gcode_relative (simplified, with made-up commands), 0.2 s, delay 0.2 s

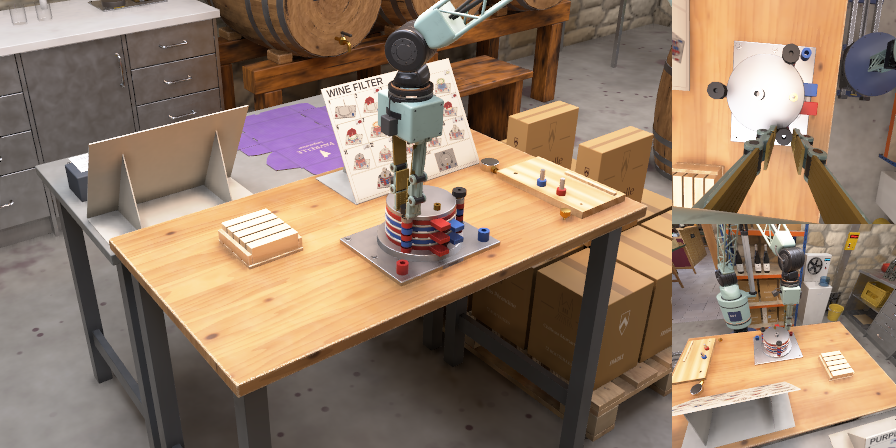R 702 396 130, 0 0 -100, -100 7 0, 31. Camera -433 1355 899, 72 -49 -48, -57 -82 -2

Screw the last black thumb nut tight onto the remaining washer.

G91 G1 X-0.1 Y0.0 Z-0.1 A0.0 B-0.2 C-17.7 S19.8
